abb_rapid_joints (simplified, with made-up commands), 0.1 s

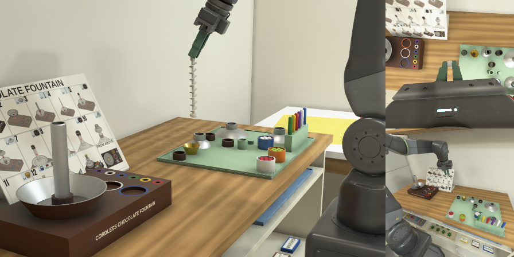R joints 8 12 81 9 60 -20, 546 -99 1175, 46 8 -88, 17 -98 0, 12. Torso joints 441. Base. Camera -85 1093 1296, 46 -86 -23, -88 -47 0
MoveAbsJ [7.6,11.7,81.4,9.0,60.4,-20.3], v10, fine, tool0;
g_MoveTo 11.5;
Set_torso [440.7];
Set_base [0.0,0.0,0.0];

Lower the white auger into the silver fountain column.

MoveAbsJ [-1.4,10.4,81.3,4.7,60.6,-10.0], v400, fine, tool0;
g_MoveTo 7.5;
Set_base [0.1,0.1,0.0];
